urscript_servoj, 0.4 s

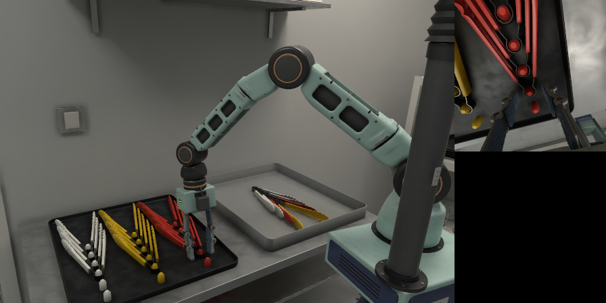R joints -48 49 -2 90 9 49 31, 364 385 34, -16 -4 -99, 15 -99 1, 50. Torso joints 425. Base. Camera -475 655 614, 88 -36 -31, -37 -93 3
servoj([-0.8305, 0.8501, -0.0347, 1.5792, 0.1563, 0.8591, 0.5414])
rq_move(163)
set_torso([0.425])
set_base([0.000, 0.000, 0.0000])

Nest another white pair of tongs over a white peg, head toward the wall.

servoj([-0.8075, 0.7348, -0.0692, 1.6082, 0.1793, 0.9276, 0.6159])
set_base([0.000, 0.000, 0.0001])
